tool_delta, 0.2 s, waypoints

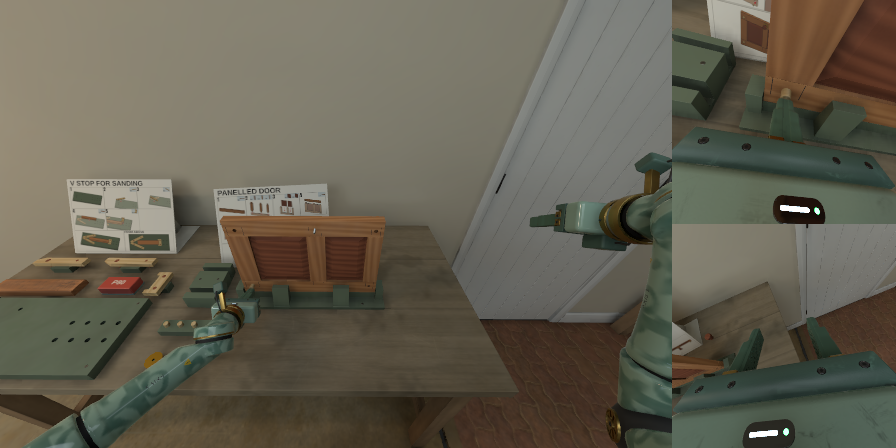R 442 263 363, 16 62 77, 98 0 -21, 62. L -264 578 435, 0 44 90, 100 0 0, 0. Base. Head 0 36. Camera 645, 0 59 81, 100 0 0

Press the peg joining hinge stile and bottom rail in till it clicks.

R501499503500500500500 L502499501500501500501 B500500499
